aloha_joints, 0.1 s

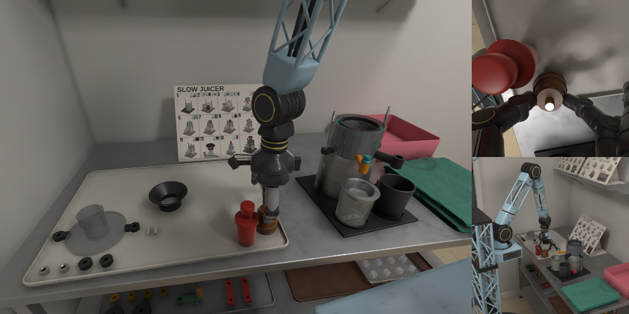R joints -11 32 4 133 -9 16 42, 505 119 74, 0 0 -100, 95 -31 0, 36, tips 0 -32 175, 30 111 168, 0 28 177, -30 111 168. Torso joints 581. Camera 83 333 500, 83 -24 -51, -28 -96 1
[-0.198, 0.552, 0.075, 2.323, -0.160, 0.275, 0.729, 0.24, 0.000, -0.032, 0.175, 0.030, 0.111, 0.168, 0.000, 0.028, 0.177, -0.030, 0.111, 0.168, 0.581]

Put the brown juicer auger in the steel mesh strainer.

[-0.196, 0.543, 0.077, 2.324, -0.158, 0.282, 0.727, 0.14, 0.000, -0.020, 0.172, 0.030, 0.105, 0.171, 0.000, 0.010, 0.171, -0.030, 0.105, 0.172, 0.581]
